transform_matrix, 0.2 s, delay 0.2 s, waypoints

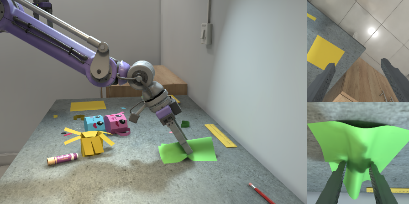R 383 -836 20, 32 -42 -85, 80 60 0, 40. L 487 -43 304, 0 0 -100, 0 100 0, 80. Camera -308 -1241 354, 77 58 -25, 60 -80 0
right matrix: -0.512 0.798 0.318 0.383 0.678 0.603 -0.421 -0.836 -0.528 0.000 -0.849 0.020; gripper: 0.040
left matrix: -1.000 0.000 0.000 0.487 0.000 1.000 0.000 -0.043 0.000 0.000 -1.000 0.304; gripper: 0.080

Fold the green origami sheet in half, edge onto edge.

right matrix: -0.520 0.792 0.320 0.383 0.672 0.610 -0.420 -0.836 -0.527 -0.003 -0.850 0.036; gripper: 0.025
